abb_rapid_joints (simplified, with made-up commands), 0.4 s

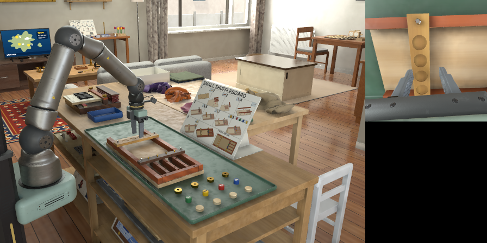R joints -4 23 -11 112 5 47 4, 502 -42 90, -1 0 -100, -24 -97 0, 51. Torso joints 408. Base. Camera -559 -1156 693, 73 59 -34, 63 -78 0
MoveAbsJ [-3.7,22.7,-10.6,111.5,5.4,46.6,3.7], v10, fine, tool0;
g_MoveTo 51.2;
Set_torso [407.6];
Set_base [0.0,0.0,0.0];

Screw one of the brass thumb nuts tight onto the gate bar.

MoveAbsJ [10.9,21.0,-7.4,112.7,3.4,46.9,-30.9], v300, fine, tool0;
g_MoveTo 44.2;
